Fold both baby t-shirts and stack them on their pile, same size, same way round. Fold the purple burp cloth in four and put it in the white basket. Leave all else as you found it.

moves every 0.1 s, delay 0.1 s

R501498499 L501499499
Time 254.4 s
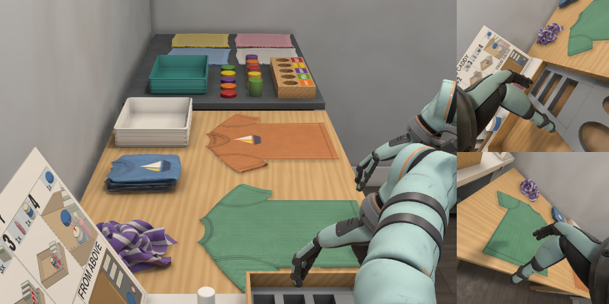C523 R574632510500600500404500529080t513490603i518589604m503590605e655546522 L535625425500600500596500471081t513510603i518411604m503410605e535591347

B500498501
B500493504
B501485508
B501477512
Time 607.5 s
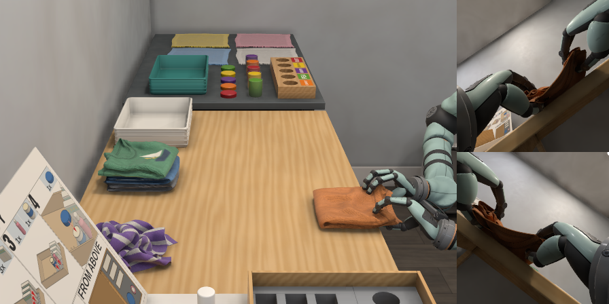C523 R580661559410533471467406493005t514537599i518552603m503556603e647647642 L580661534411533530533594493016t513472602i517445604m503441604e651651451

R502501500m500498502 L502501500500500499500t500494498i500506499m500503500
R502501500500500499500 L502501499t500496499i500506499
R501502500500500498500m500495500 L502501499499500499500t500495499i500507499m500502501
R501503501m500494500 L502501500t500493498i500507498m500503500
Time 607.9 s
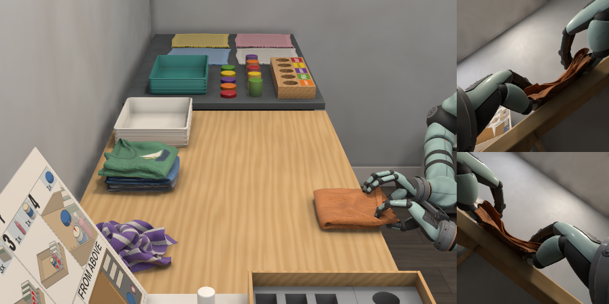C523 R581662559411535471466406493017t513527603i518559606m503555606e648647642 L580662534411535530534594493006t514466601i517448604m503446604e651651451

R501503501t500505499i500493498m500497498 L501501500500500499500i500508498
R501502500501500499500t502520493i500484495m501494497 L501502500500500499500t500491497i499508498m500504499
R502501500t503524491i499483495m501494497 L502501500
Rt501512496i500493498m500497499 L502500500i499509497
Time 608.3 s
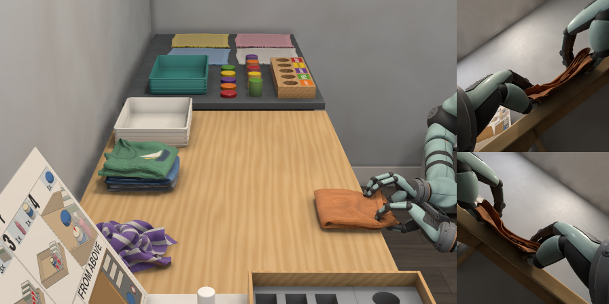C523 R581664560411537471464407492008t513531603i518552604m503550604e648647642 L580664534412536530536593492005t514466602i518449605m503448604e652651451

Rt501508498m500496499 Lt501487495i500512496m500505499
L500499500500500499500t501485494i500513495m500505498
Rt501509497i500494499m500495499 Lt502482492i500516494m501507498
Rm500494498 Lt502478489i499518492m501508496
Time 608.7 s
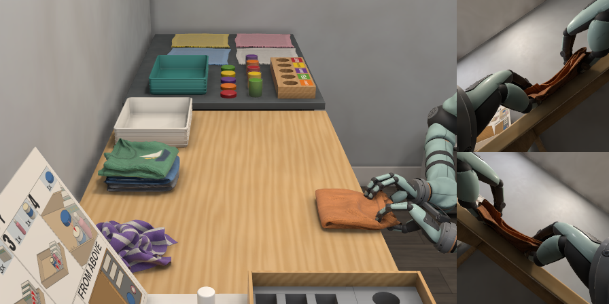C523 R581664560412537471464407492004t513534602i518550604m504550605e648647642 L581664534412537530536593492004t514465602i518449605m503449604e652651451

Rt501510496i499493498 Lt503475487i499521491m501509496
Rt501511496i499492498m500493498 Lt503473484i499523489m500510495
Rt501512495i499492497
Rt501513495i500491497m500493497 Lt504473484
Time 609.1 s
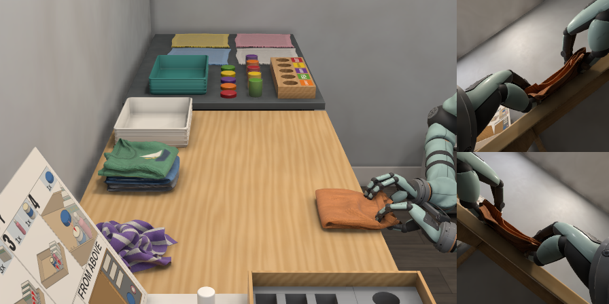C523 R581664560412537471464407492003t513533603i517549604m503549605e648647642 L581664534412537530537593492003t514464603i516449605m503450604e652651451

Rt502515494i500491496m500492497 Li501524489
Ri499490496 Lm501510496
Rt502516494i499490496m501492497
R500499500500500499500 Lt503472484
R500495500500499497500t502519491i500488495m501491496 L500496499500501498500m500511495
R499491501500498495500t503523489i499485494m501489495e493491507 L500491499499502495500
R499488501500497494500 L499488499499503493500t502476487i500522491m500509496
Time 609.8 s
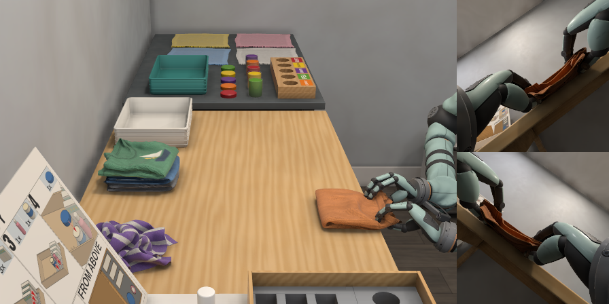C523 R581664560413539471462408492003t513533603i518549604m504549606e648646643 L581663534413538531538592492002t514464603i517449605m504450605e652651450

R499487500501497493500t502517492i499488495m500491496 L499488499500503493500t501483492i500517494m500506497
R496484500501498492500t501512495i501491497m499493497 L497484500499502492500t500489496i501513496m500504499e490488492
R493481501502499491500 L493481500498501491500t500488495m500504498e486486494
R491480500502500490500 L490480500498500490500t500487495i500513495
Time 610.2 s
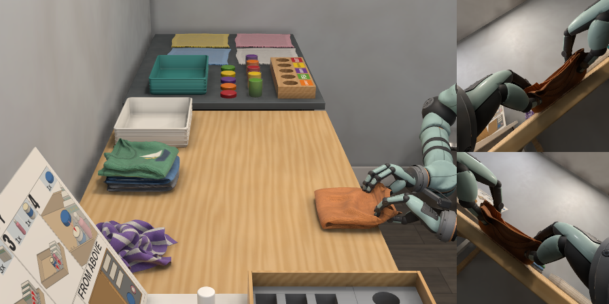C523 R580659560418548468453413490003t513533603i517549605m504549606e645641647 L580659534419548533548587489003t514465603i517449606m503451605e649647446

R490480500502500490500 L490480500498500490500m500505498
R490480500502500490500m501493497 L490479500498500490500
R490479500503500490500 L490479500497500490500
R489479500503500490500e481480501 L490480500497500490500
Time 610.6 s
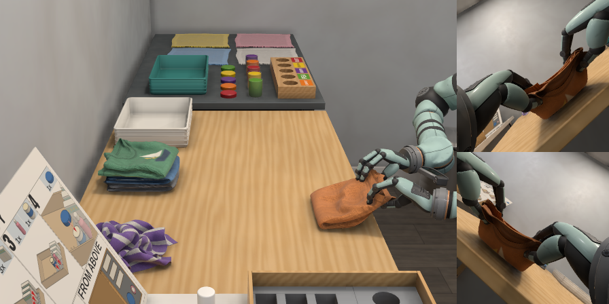C523 R575651560427561469440421487003t513533603i518549605m503548605e640635649 L575651534427561532560579486003t515466604i519450605m503451605e643642445

R488480499502500490500e481478500 L489480500498500490500e478481500
R488481500502500490500 L487480500498500490500
R488480500502500489500 L487480500498500490500
R488480500502500489500t501514495 L488481500498500489500
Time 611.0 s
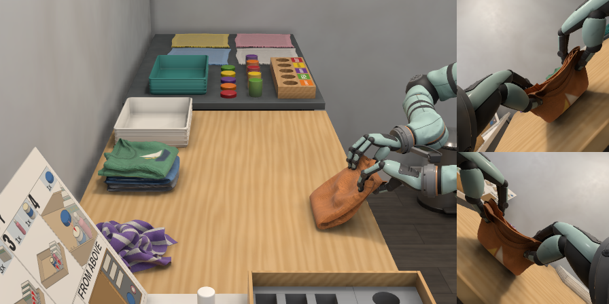C523 R570643560437573472429432484003t513533603i518549605m504548605e632626649 L570643534438573529571568483003t515467604i519450605m503451605e634634445

R488480500503500490500 L488481500497500490500
R488481500503500490500 L488480500497500490500t500485494
R488481500502500490500 L488480500498500490500
R486479499502500490500m500493497e484471494 L487479500498500489500
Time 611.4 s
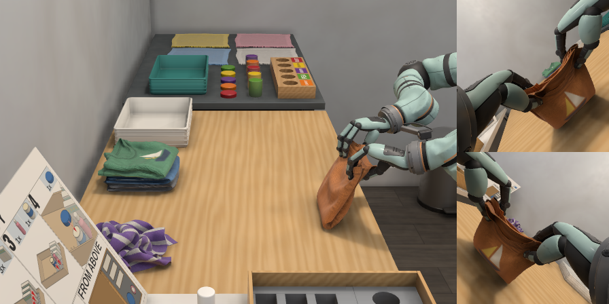C523 R565636560450583475419445482003t513532604i518548605m504548605e625617648 L564636534450582526581555481003t515467604i519450605m503451605e626625447

R484476499503500489500 L485477500497500488500
R484475499503500488500t502517493i499490496m500492497 L484476500497500488500t500482492i498514494m501505497e481467507
R484476499503500488500t502521490i499487495m500491496 L483476499497500488500t501479490i498516493m501507497
R484476499503500488500t503525488i499485493m501490495 L484475499497500488500t502475488i498519492m501508496
